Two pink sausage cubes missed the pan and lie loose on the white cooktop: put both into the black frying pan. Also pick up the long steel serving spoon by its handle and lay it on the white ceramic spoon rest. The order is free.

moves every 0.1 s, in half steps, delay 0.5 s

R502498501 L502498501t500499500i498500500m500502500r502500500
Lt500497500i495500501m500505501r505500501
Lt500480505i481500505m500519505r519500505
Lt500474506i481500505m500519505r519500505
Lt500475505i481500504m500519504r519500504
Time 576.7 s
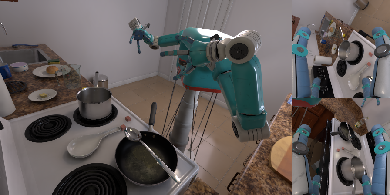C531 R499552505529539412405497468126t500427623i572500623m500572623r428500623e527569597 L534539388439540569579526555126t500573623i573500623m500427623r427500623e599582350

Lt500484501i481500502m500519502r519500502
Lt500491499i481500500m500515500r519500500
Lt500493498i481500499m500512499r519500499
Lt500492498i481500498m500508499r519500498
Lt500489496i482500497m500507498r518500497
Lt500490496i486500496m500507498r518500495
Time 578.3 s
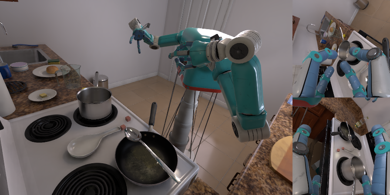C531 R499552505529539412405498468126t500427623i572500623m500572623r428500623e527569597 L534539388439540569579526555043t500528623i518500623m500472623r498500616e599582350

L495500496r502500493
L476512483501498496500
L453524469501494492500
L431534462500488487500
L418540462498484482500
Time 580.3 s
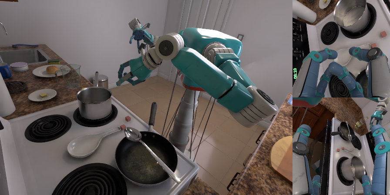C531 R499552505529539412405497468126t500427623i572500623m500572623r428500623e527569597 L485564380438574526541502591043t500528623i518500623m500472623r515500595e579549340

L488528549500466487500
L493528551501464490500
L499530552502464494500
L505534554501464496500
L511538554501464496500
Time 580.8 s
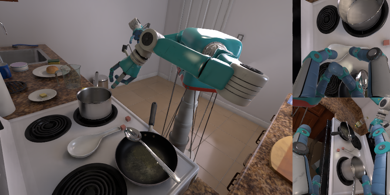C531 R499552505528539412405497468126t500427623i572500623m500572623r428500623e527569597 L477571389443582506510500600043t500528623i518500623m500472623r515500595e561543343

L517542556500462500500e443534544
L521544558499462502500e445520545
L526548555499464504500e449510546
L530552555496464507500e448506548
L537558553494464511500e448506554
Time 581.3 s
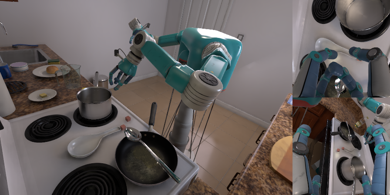C531 R499552505529539412405498468126t500427623i572500623m500572623r428500623e527569597 L476580403450586489477499597043t500528623i518500623m500472623r515500595e542555353

L542562550492466512500e449512563
L546566545489468513500e450512566
L547572541487468514500e446502579
L548576533484472516500e442484590
L545574524482476515500e448482598
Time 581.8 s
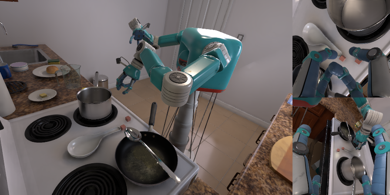C531 R499552505529539412405498468126t500427623i572500623m500572623r428500623e527569597 L482594417454584470445500583043t500528623i518500623m500472623r515500595e527558366

L537568508483480513500e463494585
L528556499485486512500e481512563
L516530497492492506500e493512533
L507508498e499504510
hold
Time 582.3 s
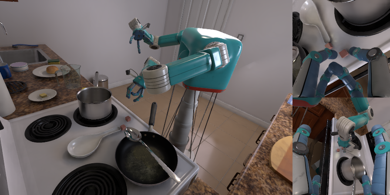C531 R499552505529539412405498468126t500427623i572500623m500572623r428500623e527569597 L494614428455572448424500565043t500528623i518500623m500472623r515500595e513557388

hold
L497510484502506501500e499486491
L491522470502512501500e499474485
L485526463500512500500e498472487
L481528464500510500500e499476491
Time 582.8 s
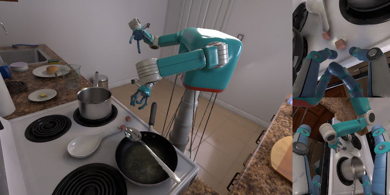C531 R499552505529539412405498468126t500427623i572500623m500572623r428500623e527569597 L498623428456564437419500558043t500528623i518500623m500472623r515500595e510559397

L477528467e502488488
L478526471
L482522477
L487516481
hold
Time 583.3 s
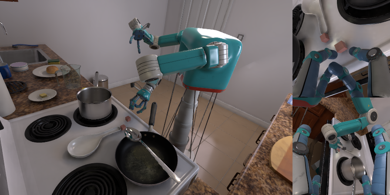C531 R499552505529539412405498468126t500427623i572500623m500572623r428500623e527569597 L496628422451564441423500564043t500528623i518500623m500472623r515500595e510553394

L501500498
hold
hold
Lt500492500m500509500
Lt500489500m500508501
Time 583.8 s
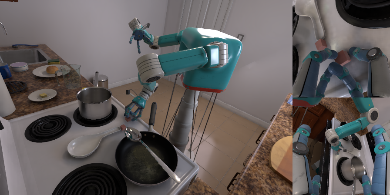C531 R499552505529539412405498468126t500427623i572500623m500572623r428500623e527569597 L490635415450564442424500565043t500528623i518500623m500472623r515500595e511554392

hold
Lm500508501
Lm500508500
Lm500509500
Lm500510499
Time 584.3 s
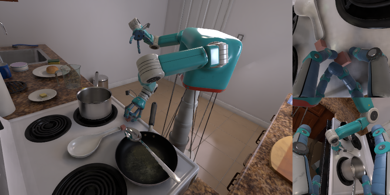C531 R499552505529539412405498468126t500427623i572500623m500572623r428500623e527569597 L490635415450564442424500565036t500524623i518500623m500475623r515500595e511554392

Lt500498499m500510498
Lt500496498m500512496
Lt500493497m500511496
Lt500491496
Lt500488494
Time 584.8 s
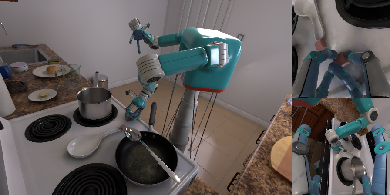C531 R499552505529539412405498468126t500427623i572500623m500572623r428500623e527569597 L490635415450564442424500565021t500518624i518500623m500483625r515500595e511554392

L501494498
L501468496
L500440487501498498500
L500426464503496497500
L500422439506492496500
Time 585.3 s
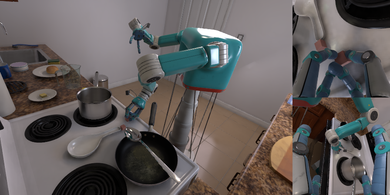C531 R499552505529539412405498468126t500427623i572500623m500572623r428500623e527569597 L490635415450564442424500565019t500518624i518500623m500486626r515500595e511554392

L500428420509488492500
L499436409512484489500
L500444405515480488500e576434414
L504450400515478488500e584440421
L509460398517476487500e589454429
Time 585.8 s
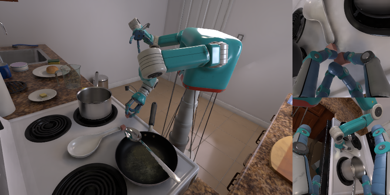C531 R499552505529538412405498468126t500427623i572500623m500572623r428500623e527569597 L490623410453566442422500563018t500516622i518500623m500484627r515500595e514541381

L512466394519474487500
L519478394518474489500
L523488394518476491500
L527500395517480493500
L529506396516484497500
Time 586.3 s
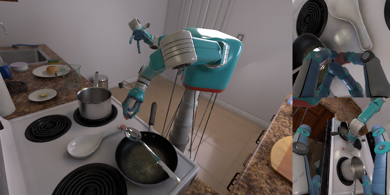C531 R499552505529538412405498468126t500427623i572500623m500572623r428500623e527569597 L491608385470577445413501549018t500515622i518500623m500484627r515500595e536524359

L530516400513486498500
L529522408511488498500
L522528429509492499500
L517532449506496500500
L511520474502498501500
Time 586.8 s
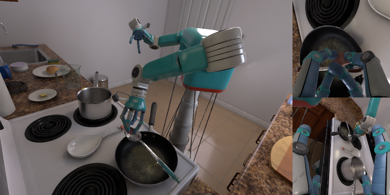C531 R499552505529539412405498468126t500427623i572500623m500572623r428500623e527569597 L497606357488588455404502530018t500515622i518500623m500484627r515500595e559522347

L505504491
hold
hold
L497520503
L494544506e464510507
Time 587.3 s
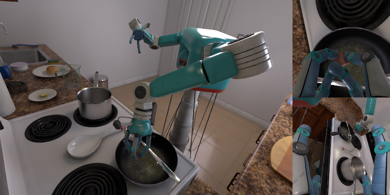C531 R499552505529539412405498468126t500427623i572500623m500572623r428500623e527569597 L504613338492592462402501522018t500515622i518500623m500484627r515500595e566523345

L494554504
L497550501
L504544499
L504534499
L502518501
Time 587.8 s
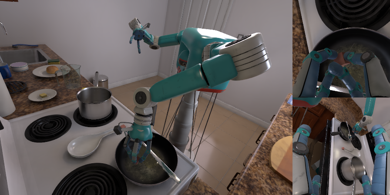C531 R499552505529539412405497468126t500427623i572500623m500572623r428500623e527569597 L503618338492592462402500522018t500515622i518500623m500484627r515500595e563524345

hold
hold
hold
Lt500510500m500495500
Lt500515499m500492499
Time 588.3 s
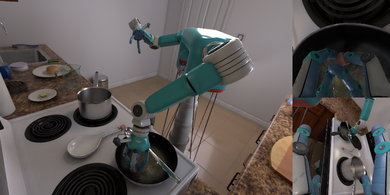C531 R499552505529539412405498468126t500427623i572500623m500572623r428500623e527569597 L503629338492592462402500522018t500515622i518500623m500484627r515500595e556528346

Lt500513498
Lt500510500m500492499
Lt500501501m500495498
Lt500498502
hold
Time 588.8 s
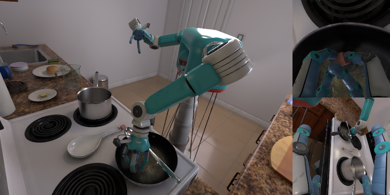C531 R499552505529539412405498468126t500427623i572500623m500572623r428500623e527569597 L502629338492592462402500522027t500522622i518500623m500482626r515500595e556528346

Lt500497501m500499499
hold
hold
hold
L502468501
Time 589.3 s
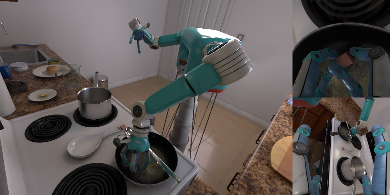C531 R499552505529539412405498468126t500427623i572500623m500572623r428500623e527569597 L502629338492592462402500522040t500528622i518500623m500474624r515500595e556528346

L501440503
L497420516502504501500
L492418535500508500500
L481436563496512501500
L471460585494514500500
L464476595489514501500e440494522
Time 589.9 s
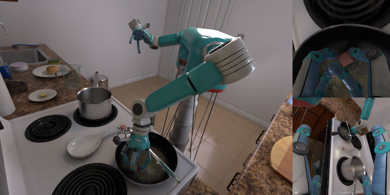C531 R499552505529539412405498468126t500427623i572500623m500572623r428500623e527569597 L502623338492592462402500522039t500526623i518500623m500474623r515500595e560526346

L462484599486514504500e424496531
L468490601483516507500
L474496603480518508500
L482506604478520507500
L493514603478522509500
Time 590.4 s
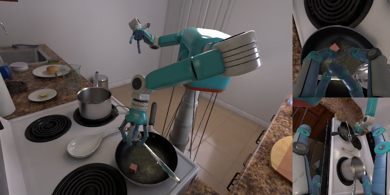C531 R499552505529539412405498468126t500427623i572500623m500572623r428500623e527569597 L496609356487590459405501532039t500526623i518500623m500474623r515500595e557522348

L507522599481524513500e420526562
L519528599485528512500e424532569
L531536589488530511500
L538542576492530510500
L534546556495526509500
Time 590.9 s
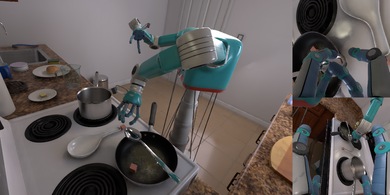C531 R499552505529539412405498468126t500427623i572500623m500572623r428500623e527569597 L489609383473580446412503548039t500526623i518500623m500474623r515500595e534526360

L526542536498522506500
L515526518
L504506506500504500500
hold
hold
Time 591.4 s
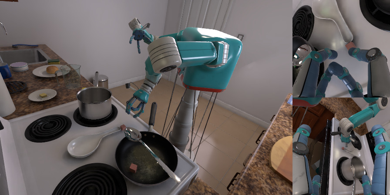C531 R499552505529539412405498468126t500427623i572500623m500572623r428500623e528569597 L495619405451570448428500569039t500526623i518500623m500474623r515500595e518538376

hold
L503498499
L494506492
L478524478500502500500
L467536468
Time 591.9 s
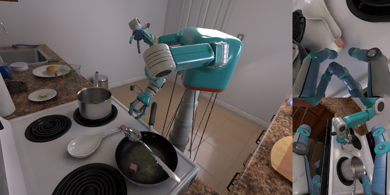C531 R499552505529539412405498468126t500427623i572500623m500572623r428500623e528569597 L496623408448570451432500573039t500526623i518500623m500474623r515500595e517541377

L463540464
L466536469e504512495
L473528474e500506500
L482518483e501504498
hold
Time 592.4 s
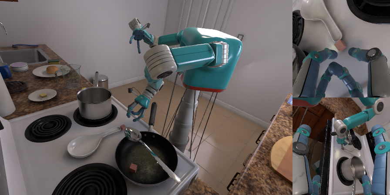C531 R499552505529539412405498468126t500427623i572500623m500572623r428500623e528569597 L492628403447570451432500573039t500526623i518500623m500474623r515500595e518543375

L501498498
hold
hold
Lt500490500m500508501
hold
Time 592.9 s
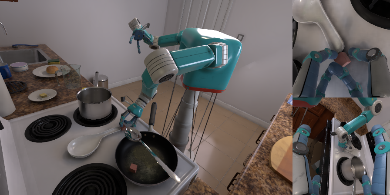C531 R499552505529539412405498468126t500427623i572500623m500572623r428500623e527569597 L486635398447570451432500573039t500526623i518500623m500474623r515500595e519545375

Lt500492500
Lm500509500
Lm500510498
hold
Lm500508498
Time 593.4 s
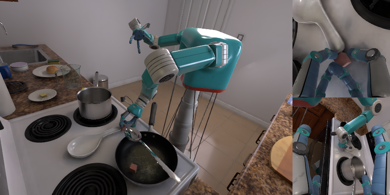C531 R499552505529539412405498468126t500427623i572500623m500572623r428500623e527569597 L486635398447570451432500573028t500520623i518500623m500478624r515500595e519545375

Lt500498500m500511497
Lt500496499m500511497
Lt500494498m500513495
Lt500491496m500513493
Lt500489495
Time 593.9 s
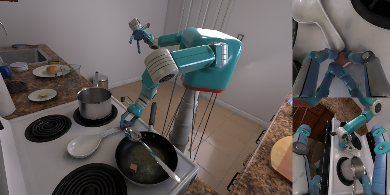C531 R499552505529539412405498468126t500427623i572500623m500572623r428500623e527569597 L486635398447570451432500573018t500518624i518500623m500486624r515500595e519545375

L502494501
L502470501
L503440497503502499500
L508416488508508490500
L514406477511512480500
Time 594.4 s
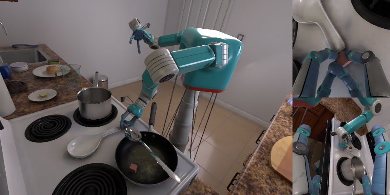C531 R499552505529539412405498468126t500427623i572500623m500572623r428500623e527569597 L486635398447570451432500573016t500518624i518500623m500489624r515500595e519545375

L515410455513518479500
L516424434515522482500
L523442419512524489500
L533458410508524494500
L547474410506526496500
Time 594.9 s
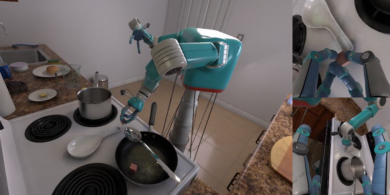C531 R499552505529539412405498468126t500427623i572500623m500572623r428500623e527569597 L487619395450576457436501577015t500517624i518500623m500489624r515500595e527530366

L563486414504528493500
L579498428505530491500
L588506441504532489500
L589514456503530486500
L583522467501528484500
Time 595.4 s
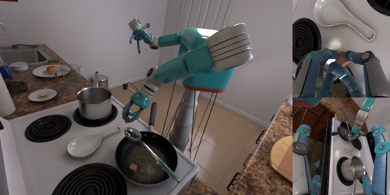C531 R499552505529539412405498468126t500427623i572500623m500572623r428500623e527569597 L495606375451584476455499589015t500517624i518500623m500489624r515500595e564520346

L567530478501522485500
L546532488499516489500
L525520496
L509506499499502497500
hold
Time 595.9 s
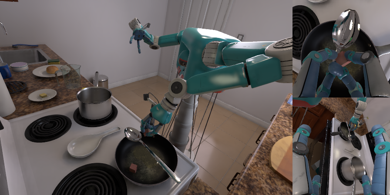C531 R499552505529539412405498468126t500427623i572500623m500572623r428500623e527569597 L518609361457590493480499598015t500517624i518500623m500489624r515500595e598521345

L502496501
L502500501
L503520499501500498500
L503540499
L503550499e446500492
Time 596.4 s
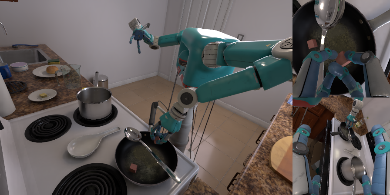C531 R499552505529539412405498468126t500427623i572500623m500572623r428500623e527569597 L524614359461592495487500599015t500517624i518500623m500489624r515500595e600520346

L502552501e439500492
L504544501e447504495
L502532501
L502516501
L502504501
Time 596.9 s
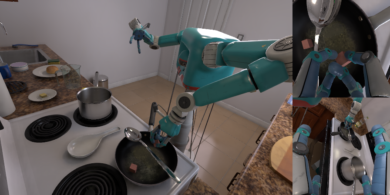C531 R499552505529539412405498468126t500427623i572500623m500572623r428500623e527569597 L524621359461592495487500599015t500517624i518500623m500489624r515500595e593520344

hold
hold
hold
Lt500513500m500492500
Lt500512498
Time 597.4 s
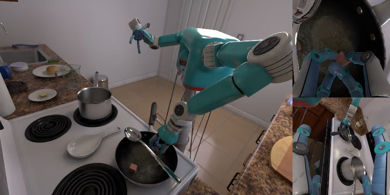C531 R499552505529539412405498468126t500427623i572500623m500572623r428500623e527569597 L524629359461592495487500599015t500517624i518500623m500489624r515500595e584522343

Lt500510496
Lt500508498m500492499
Lt500501501m500492499
Lt500499502m500492499
Lt500496502
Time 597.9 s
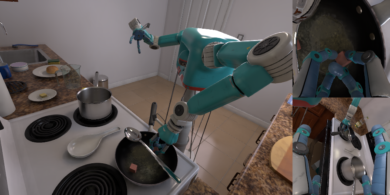C531 R499552505529539412405498468126t500427623i572500623m500572623r428500623e527569597 L524629359461592495487500599026t500525623i518500623m500486624r515500595e584522343

hold
hold
hold
hold
L500468500t500505500i513500500m500495500r468500525
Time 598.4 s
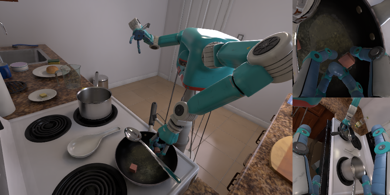C531 R499552505529539412405498468126t500427623i572500623m500572623r428500623e527569597 L524629359461592495487500599040t500528623i518500623m500475623r515500595e584522343

L499436497r455500528
L494420492503504497500i512500500e557470513
L490418486504506493500r472500510
L478424478509510492500
L465432471514516496500
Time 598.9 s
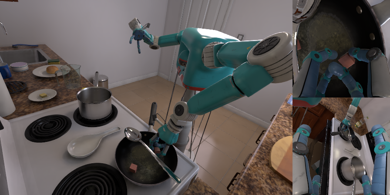C531 R499552505529539412405498468126t500427623i572500623m500572623r428500623e527569597 L524627359462592495487500599041t500527623i520500623m500473623r512500599e586521343

L462444470519520500500
L466460476525518508500
L472476484531514515500
L484488490533512515500
L494496494532510513500
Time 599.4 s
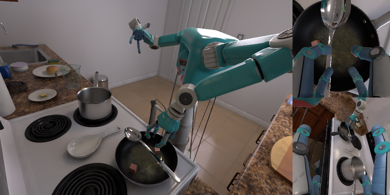C531 R499552505529539412405498468126t500427623i572500623m500572623r428500623e527569597 L520607355465594504495494600050t500532623i531500623m500469623r469500623e597515347

L501502496531510508500
L506504496527510503500
L505502497516506501500
hold
hold
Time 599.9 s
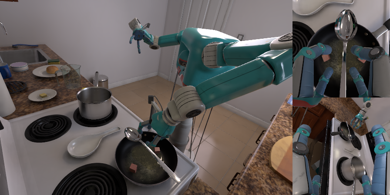C531 R499552505529539412405498468126t500427623i572500623m500572623r428500623e527569597 L513601351458585533510468594050t500532623i532500623m500469623r469500623e597519345

hold
L501516503
L501534503
L501542503
L502542501
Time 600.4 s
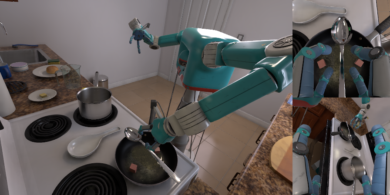C531 R499552505529539412405498468126t500427623i572500623m500572623r428500623e527569597 L514601351458579546515456589050t500532623i532500623m500469623r469500623e595520345

L502542501498500499500
L502538501
L503532499
L503524499
L502514501
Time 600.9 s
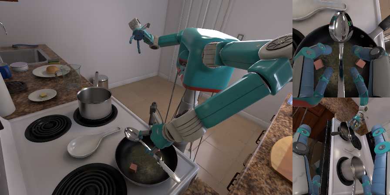C531 R499552505529539412405498468126t500427623i572500623m500572623r428500623e527569597 L514610352458579546514456589050t500532623i532500623m500469623r469500623e589521344

hold
hold
hold
Lt500486502i493500502m500507502r507500502
Lt500488503
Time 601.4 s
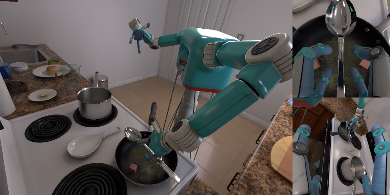C531 R499552505529539412405498468126t500427623i572500623m500572623r428500623e527569597 L514619352459579545514457589050t500532623i532500623m500469623r469500623e582522343

Lt500487501i492500502m500508502r508500502
Lt500487498i492500501m500508501r508500501
Li491500500m500509500r509500500
Li489500499m500511499r510500499
Li488500497m500512497r512500497
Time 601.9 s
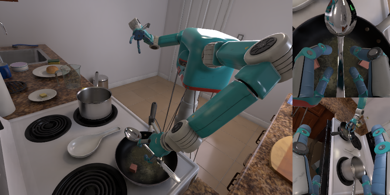C531 R499552505529539412405498468126t500427623i572500623m500572623r428500623e527569597 L514619352459579545514457589038t500523625i528500625m500472625r472500625e582522343

Li489500497m500512497r512500497
Lt500498499i487500495m500512496r512500496
Lt500496498i486500494
Lt500495498i486500494m500512495r506500498
Lt500493497m500513494r506500498
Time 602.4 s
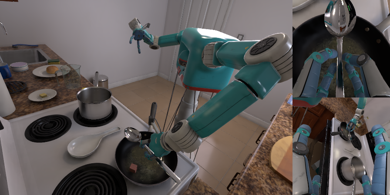C531 R499552505529539412405498468126t500427623i572500623m500572623r428500623e527569597 L514619352459579545514457589013t500511624i517500625m500485625r484500625e582522343

L502494501502498501500t500491496m500508496r505500498
L506484506504492506500t500491496m500504498r504500498
L512470515509484510500
L516460522514476515500t500503501m500502498
L513452525515474518500m500503498r504500498e569492509
